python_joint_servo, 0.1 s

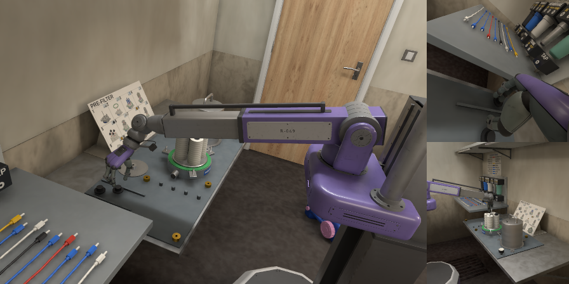R joints 3 75 254 37 -62 -77, 795 58 819, 0 1 -100, 50 87 1, 39, tips 15 21 122, 24 74 123, 6 75 123, -8 32 78, -18 32 70. Torso joints 706. Base. Camera 341 907 1555, 12 -86 -49, -97 -22 14
arm.servo_j([0.055, 1.307, 0.254, 0.654, -1.084, -1.352])
arm.gripper.move(0.039)
arm.move_thumb(0.015, 0.021, 0.122)
arm.move_index(0.024, 0.074, 0.123)
arm.move_middle(0.006, 0.075, 0.123)
arm.move_ring(-0.008, 0.032, 0.078)
arm.move_little(-0.018, 0.032, 0.070)
torso.move(0.706)
base.move(0.000, 0.000, 0.000)

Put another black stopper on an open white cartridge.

arm.servo_j([0.112, 1.277, 0.291, 0.663, -1.093, -1.421])
